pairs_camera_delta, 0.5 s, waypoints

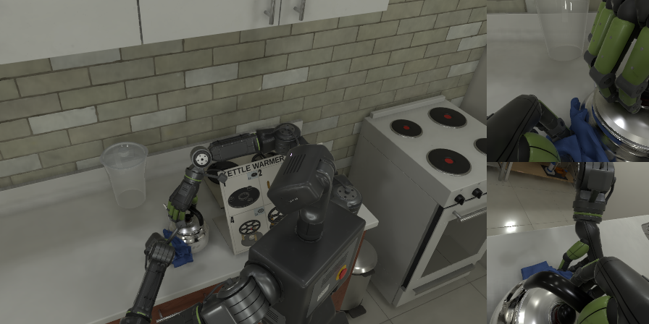R -191 192 1485, -4 75 66, -54 54 -65, 32, tips 15 23 125, 21 69 125, 4 70 125, -13 71 121, -28 73 110. L -249 291 1483, 31 40 86, 77 42 -47, 4, tips 11 -35 125, 22 -51 126, 4 -57 127, -13 -48 122, -28 -48 109. Base. Camera 1206, 5 -77 -63

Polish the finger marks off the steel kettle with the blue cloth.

R: position x=+2 y=+9 z=+7 rotation rx=+0.7 ry=+0.5 rz=-0.9 grip=+7 thumb thumb_x=+0 thumb_y=+0 thumb_z=+0 index index_x=+0 index_y=+9 index_z=+1 middle middle_x=+0 middle_y=+5 middle_z=+3 ring ring_x=+0 ring_y=+0 ring_z=+0 | L: position x=-15 y=-16 z=+19 rotation rx=+2.5 ry=+12.0 rz=+6.1 grip=-4 thumb thumb_x=+7 thumb_y=-33 thumb_z=-14 index index_x=-3 index_y=+17 index_z=-8 middle middle_x=+1 middle_y=+11 middle_z=-6 ring ring_x=+0 ring_y=+1 ring_z=+0 little little_x=+0 little_y=+0 little_z=+0 | base forward=+0 left=+0 turn_left=+0.0
